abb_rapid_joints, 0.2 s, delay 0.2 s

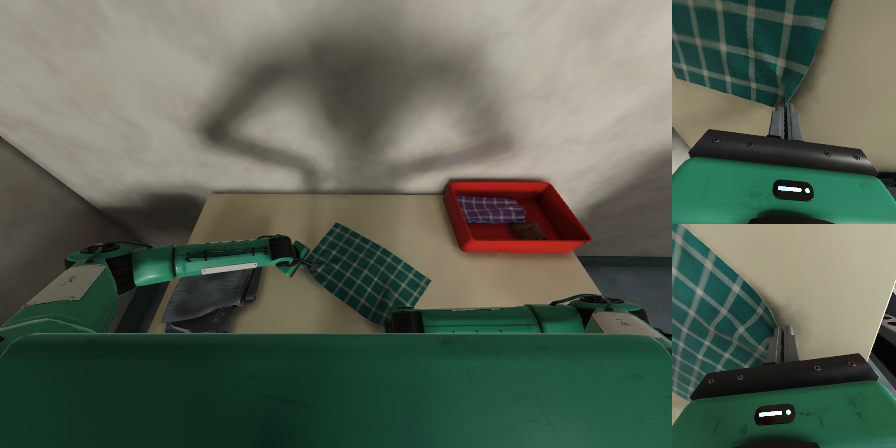R joints 31 46 -96 124 -164 83 172, 278 -191 38, 18 -11 -98, -98 -14 -16, 2. L joints 48 38 -93 100 38 -55 -49, 499 125 34, 25 -18 -95, -78 55 -31, 2. Torso joints 836. Base. Head 0 54. Camera 127 0 816, 58 0 -82, 0 -100 0
T_ROB_R: MoveAbsJ [30.5,46.1,-96.0,123.7,-164.0,83.1,172.3], vmax, fine, tool0;
T_ROB_R: g_MoveTo 2.0;
T_ROB_L: MoveAbsJ [48.4,37.6,-93.3,99.5,38.0,-55.0,-48.7], vmax, fine, tool0;
T_ROB_L: g_MoveTo 2.0;
Set_torso [835.9];
Set_base [0.0,0.0,0.0];
Set_head [0.0,54.5];

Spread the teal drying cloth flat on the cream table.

T_ROB_R: MoveAbsJ [30.6,47.4,-96.4,124.0,-163.2,81.3,170.5], vmax, fine, tool0;
T_ROB_R: g_MoveTo 1.8;
T_ROB_L: MoveAbsJ [48.4,37.6,-93.3,99.3,38.1,-54.8,-48.8], vmax, fine, tool0;
T_ROB_L: g_MoveTo 2.9;
Set_base [0.1,-0.1,0.0];
Set_head [-0.1,54.5];
